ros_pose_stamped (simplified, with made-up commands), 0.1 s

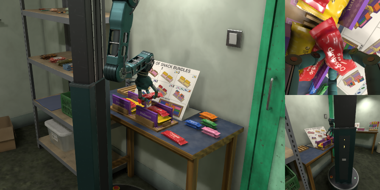R 129 221 126, 17 45 -88, 48 74 47, 37, tips 0 -26 152, 24 14 152, -24 14 152. Base. Camera 614 -1328 730, -30 89 -34, 95 32 1
pose: {position: {x: 0.1293, y: 0.2208, z: 0.1259}, orientation: {x: 0.262, y: 0.933, z: 0.246, w: 0.022}}
gripper: {position: 0.0373}
thumb: {thumb_x: 0.0000, thumb_y: -0.0256, thumb_z: 0.1524}
index: {index_x: 0.0243, index_y: 0.0140, index_z: 0.1524}
middle: {middle_x: -0.0235, middle_y: 0.0136, middle_z: 0.1522}
base: {forward: 0.0000, left: 0.0000, turn_left: 0.000}

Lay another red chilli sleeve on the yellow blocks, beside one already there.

pose: {position: {x: 0.0876, y: 0.2392, z: 0.1303}, orientation: {x: 0.397, y: 0.889, z: 0.226, w: -0.014}}
gripper: {position: 0.0356}
thumb: {thumb_x: 0.0000, thumb_y: -0.0248, thumb_z: 0.1518}
index: {index_x: 0.0229, index_y: 0.0138, index_z: 0.1521}
middle: {middle_x: -0.0227, middle_y: 0.0134, middle_z: 0.1523}
